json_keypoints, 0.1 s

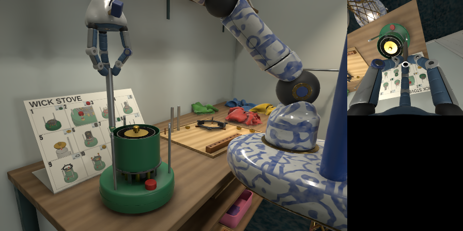R 388 412 369, -1 1 -100, 78 63 0, 10, tips 0 -13 146, 12 7 146, -11 6 146. Base. Camera -51 717 394, 60 -76 -25, -78 -63 1
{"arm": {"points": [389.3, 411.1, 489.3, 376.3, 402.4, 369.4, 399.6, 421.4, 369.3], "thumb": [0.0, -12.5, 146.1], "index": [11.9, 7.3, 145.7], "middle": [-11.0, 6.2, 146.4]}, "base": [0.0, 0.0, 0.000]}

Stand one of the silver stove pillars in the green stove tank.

{"arm": {"points": [386.5, 417.3, 486.0, 377.4, 412.3, 366.1, 392.9, 425.0, 366.0], "thumb": [0.0, -2.9, 141.2], "index": [-0.8, 0.4, 138.8], "middle": [2.5, -2.1, 138.2]}, "base": [0.1, 0.0, 0.000]}
